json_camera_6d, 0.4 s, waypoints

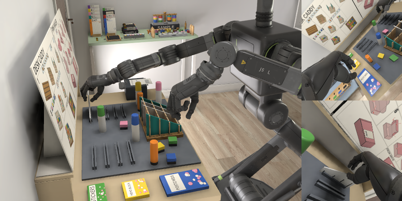R -279 -9 1354, -44 75 50, -89 -27 -37, 14, tips 15 32 124, 24 62 125, 7 61 125, -10 41 66, -22 39 60. L 99 43 908, 2 90 44, 100 1 -6, 14, tips 15 -32 125, 24 -61 126, 7 -62 125, -10 -41 66, -21 -39 60. Base. Camera 676, -2 -90 -44
{"right": {"position": [-0.279, -0.009, 1.354], "rotation": [0.142, 0.603, -0.785, -0.888, -0.273, -0.370], "gripper": 0.014, "thumb": [0.015, 0.032, 0.124], "index": [0.024, 0.062, 0.125], "middle": [0.007, 0.061, 0.125], "ring": [-0.010, 0.041, 0.066], "little": [-0.022, 0.039, 0.060]}, "left": {"position": [0.099, 0.043, 0.908], "rotation": [0.060, -0.441, 0.895, 0.998, 0.011, -0.062], "gripper": 0.014, "thumb": [0.015, -0.032, 0.125], "index": [0.024, -0.061, 0.126], "middle": [0.007, -0.062, 0.125], "ring": [-0.010, -0.041, 0.066], "little": [-0.021, -0.039, 0.060]}, "base": [0.000, 0.000, 0.000]}

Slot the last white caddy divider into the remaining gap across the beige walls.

{"right": {"position": [-0.281, 0.010, 1.364], "rotation": [0.177, 0.607, -0.775, -0.949, -0.102, -0.297], "gripper": 0.015, "thumb": [0.015, 0.032, 0.124], "index": [0.024, 0.062, 0.125], "middle": [0.007, 0.061, 0.125], "ring": [-0.010, 0.041, 0.066], "little": [-0.021, 0.039, 0.060]}, "left": {"position": [0.099, 0.043, 0.908], "rotation": [0.061, -0.441, 0.895, 0.998, 0.011, -0.062], "gripper": 0.014, "thumb": [0.015, -0.032, 0.125], "index": [0.024, -0.062, 0.126], "middle": [0.007, -0.062, 0.125], "ring": [-0.010, -0.041, 0.065], "little": [-0.021, -0.039, 0.060]}, "base": [0.000, 0.000, 0.000]}
